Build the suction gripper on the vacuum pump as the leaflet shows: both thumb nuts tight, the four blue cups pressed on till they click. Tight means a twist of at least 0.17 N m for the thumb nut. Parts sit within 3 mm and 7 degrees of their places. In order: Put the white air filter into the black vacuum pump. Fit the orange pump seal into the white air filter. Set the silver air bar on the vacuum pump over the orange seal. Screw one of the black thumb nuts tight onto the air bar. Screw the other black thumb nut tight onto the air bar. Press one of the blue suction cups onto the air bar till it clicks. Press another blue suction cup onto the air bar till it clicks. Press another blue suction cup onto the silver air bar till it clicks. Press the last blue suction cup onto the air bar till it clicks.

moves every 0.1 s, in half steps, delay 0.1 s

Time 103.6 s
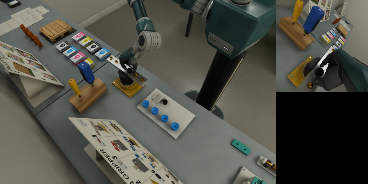C555 R479653391500600500408500539018t516523624i515570626m506543574r490540566l479539559e489576454

R502500498500386500500
R502498498500388500500
R502498500498392500500
R500498500498396500500
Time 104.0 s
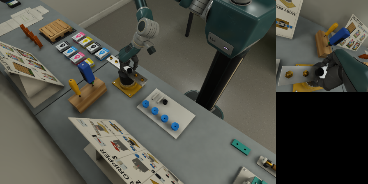C555 R479653390500600502407500463018t516523624i515570626m506543574r490540566l479539559e492581476

R500498498498404500500
R500498498498412500500
R500498498498424500500e516514534
R500498500496452499500
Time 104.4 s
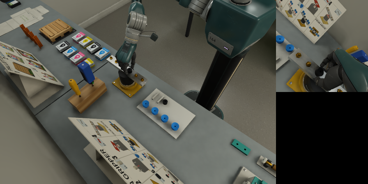C555 R479653390499600502449501414018t516523624i515570626m506543574r490540566l479539559e497588491

hold
hold
R502500498500500498500
hold
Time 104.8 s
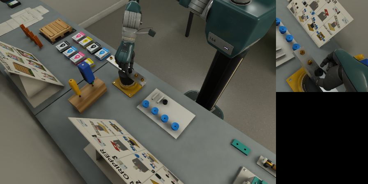C555 R479653390499600500462500407018t516523624i515570626m506543574r490540566l479539559e498588493

hold
hold
Rt500505500i500493500
hold
Rt499505500i500493499
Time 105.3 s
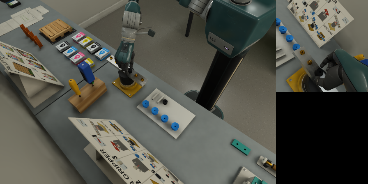C555 R479653390500600500462500407014t516526624i515567626m506543574r490540566l479539559e498588493

Rt499500500i500492499
hold
Rt500504499i500496499
Rt501511497i501492497m500500498r500501498l500500498
Rt501516495i502487495m500500497r500500497
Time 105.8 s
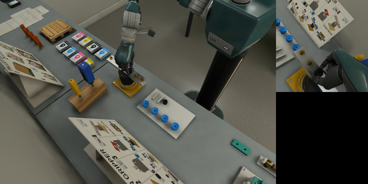C555 R479653390500600500462500407010t515527624i515562626m506543574r490540566l479539559e498588493

R504500502500512500500t501515496l501500497e500514502
R504500501500534500500t501515496i502486495m500500497r500500497
R504500501502560500500m500500497r500500497l501501498e489514489
R504500501502582502500m500500497l500500498e479510471
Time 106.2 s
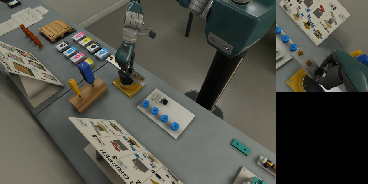C555 R479654390500600500449500414008t515529624i515562625m506543570r490540562l479539556e498590493

R502500500500598500500t502513496m500500497r500500497l500500498
R504500501500608500500
R504500501502616500500m500500497r500501497l500501498
R504500501502620500500
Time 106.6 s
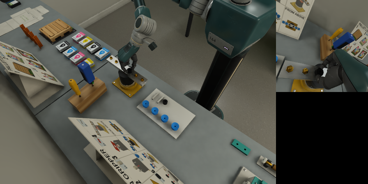C555 R479653391500600500406500465008t515529624i515562625m506544567r490540559l479540554e493589483

R504500501502620500500m500500497r500501498l500501498e473476378
R506500501502620500500e483476381
R506500499504620501500e494464386
R506500499502620498500m500501499r500501499l500501499e507454398
